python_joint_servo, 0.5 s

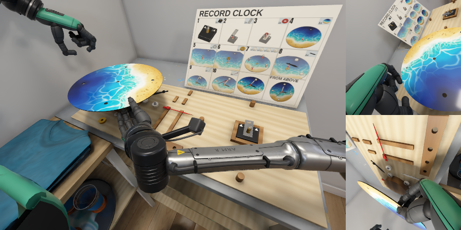R joints 92 1 -93 115 12 -68 -102, 409 271 131, 62 73 27, 18 21 -96, 0, tips 16 39 124, 21 51 126, 4 51 123, -12 48 120, -27 59 109. L joints 146 78 -112 66 120 -88 -52, 515 517 207, 1 1 -100, -72 69 0, 18, tips 17 -24 106, 17 -70 108, 6 -43 74, -10 -40 66, -21 -39 60. Torso joints 150. Base. Head 23 32. Camera 191 35 369, 62 33 -71, 38 -92 -10
right.servo_j([1.608, 0.009, -1.624, 2.005, 0.201, -1.179, -1.782])
right.gripper.move(0.000)
right.move_thumb(0.016, 0.039, 0.124)
right.move_index(0.021, 0.051, 0.126)
right.move_middle(0.004, 0.051, 0.123)
right.move_ring(-0.012, 0.048, 0.120)
right.move_little(-0.027, 0.059, 0.109)
left.servo_j([2.547, 1.355, -1.952, 1.155, 2.098, -1.536, -0.912])
left.gripper.move(0.018)
left.move_thumb(0.017, -0.024, 0.106)
left.move_index(0.017, -0.070, 0.108)
left.move_middle(0.006, -0.043, 0.074)
left.move_ring(-0.010, -0.040, 0.066)
left.move_little(-0.021, -0.039, 0.060)
torso.move(0.150)
base.move(0.000, 0.000, 0.000)
head.move(0.399, 0.559)

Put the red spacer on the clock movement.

right.servo_j([1.923, -0.038, -1.788, 2.003, 0.284, -1.113, -1.477])
right.move_thumb(0.019, 0.073, 0.106)
right.move_index(0.019, 0.032, 0.116)
right.move_middle(0.004, 0.048, 0.122)
right.move_ring(-0.011, 0.046, 0.119)
left.servo_j([2.549, 1.356, -1.952, 1.157, 2.097, -1.536, -0.911])
left.move_thumb(0.017, -0.023, 0.106)
left.move_ring(-0.010, -0.040, 0.065)
